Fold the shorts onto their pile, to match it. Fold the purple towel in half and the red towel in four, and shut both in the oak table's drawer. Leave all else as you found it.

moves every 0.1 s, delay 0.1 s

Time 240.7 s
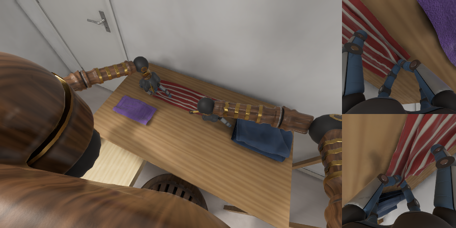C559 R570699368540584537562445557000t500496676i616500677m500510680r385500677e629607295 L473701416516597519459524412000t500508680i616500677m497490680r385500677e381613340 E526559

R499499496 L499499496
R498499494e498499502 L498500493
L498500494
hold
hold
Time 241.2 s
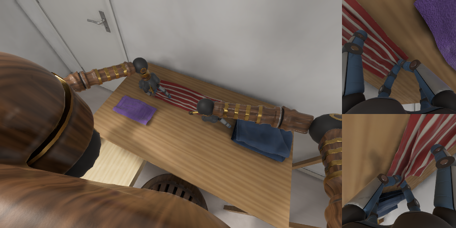C559 R569699367540584537562445557000t500496676i616500677m500510680r385500677e629607296 L472701414516597519459524412000t500508680i616500677m497490680r385500677e380613339 E526559

hold
hold
Rt500529476m500451454 Lt500464471m503550454r499500500
R500499498t500519484i508500496m500462468r492500496 L500498498t500474479i508500496m503538468r492500496
R499499498t500500496i520500489m500488488r483500491 L499498497t500496493i517500491m503512489r481500490
Rt500485502i522500487m500509498r475500485 Lt500511499i521500487m503491499r477500485
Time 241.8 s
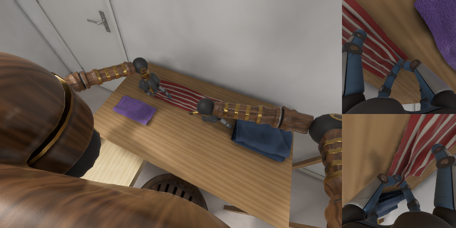C559 R569699367540584537562445557000t500495676i620500675m500509680r380500675e629607295 L472701414516597519459524412000t500509679i620500675m497490679r380500675e379613338 E526559

R500499498t500483504i520500487m500512500r483500489 L500499497t500513500i518500488m503487500r480500486
R500499498t500483505i513500490m500513502r486500489 L500499497t500514502i515500489m503484502r489500491
R500499498t500494502m500507502 Lt500505501m500492502r491500492
Rt500501500m500501501 L500498498i504500496m500498501
R500499498m500499500 L500498497i502500498
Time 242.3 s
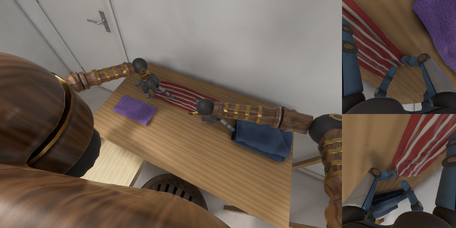C559 R569699367540584537562445556026t500477679i645500658m500522679r355500659e629607295 L472701413516597519459524412026t500523679i644500659m500477679r356500660e379613338 E526559

Ri501500499 L499499497t500499500i503500497r496500497
Li505500496
Lr498500498
R500499499 Li502500498
hold
